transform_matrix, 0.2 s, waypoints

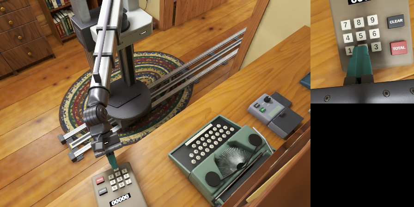R 746 -443 89, 76 -18 -63, -23 -97 0, 0. Camera 1054 -498 828, -47 36 -81, 62 79 0
matrix: 0.613 -0.225 0.757 0.746 -0.142 -0.974 -0.175 -0.443 0.777 0.000 -0.629 0.089; gripper: 0.000

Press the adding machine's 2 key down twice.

matrix: 0.597 -0.234 0.768 0.757 -0.144 -0.972 -0.184 -0.445 0.789 -0.001 -0.614 0.090
